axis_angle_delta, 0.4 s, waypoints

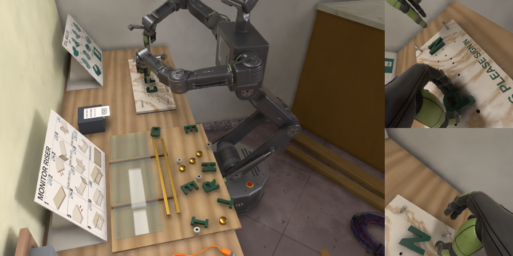R 438 -402 109, -1 0 -100, 0 -100 0, 50, tips 15 14 124, 24 79 125, 6 79 125, -10 40 66, -22 39 59. L 468 -184 34, 0 1 -100, 0 100 1, 36, tips 16 -20 124, 24 -71 125, 7 -71 125, -10 -43 56, -22 -42 51. Base. Camera 562 1364 984, -17 -74 -65, -98 21 1

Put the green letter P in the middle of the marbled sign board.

right position: 0.0 0.0 0.0; gripper: 4.9; thumb: 0.0 0.0 0.0; index: 0.0 0.0 0.0; middle: 0.0 0.0 0.0; ring: 0.0 0.0 -0.1; little: 0.0 0.0 0.0
left position: 0.0 0.0 -0.1; rotation: 0.75 0.59 -0.29 0.2; gripper: 5.1; thumb: 0.0 0.8 0.0; index: 0.0 -0.8 0.0; middle: 0.0 -0.8 0.0; ring: 0.0 0.3 0.3; little: 0.0 0.2 0.2
